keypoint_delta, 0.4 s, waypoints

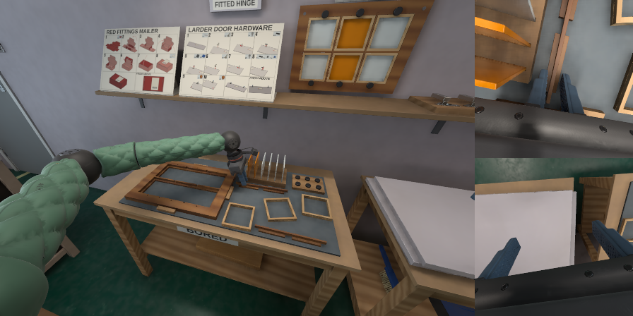R 597 284 276, 0 100 0, -99 0 10, 110. L 31 527 631, 30 95 -7, -24 0 -97, 20. Base. Head 6 32. Camera 570, 0 54 84, 100 0 0

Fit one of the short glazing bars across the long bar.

R500500500 L501509500 B500500500
